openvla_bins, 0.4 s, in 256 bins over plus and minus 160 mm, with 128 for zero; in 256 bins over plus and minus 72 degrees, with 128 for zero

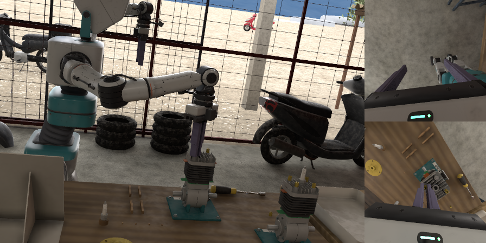R 44 103 1337, -14 96 24, 59 -12 80, 9. L -214 -302 2002, -14 96 24, 17 26 -95, 128. Base. Camera 638, 14 -96 -24

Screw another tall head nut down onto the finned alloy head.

128 128 128 118 198 145 1 128 128 128 128 128 128 255 128 128 128
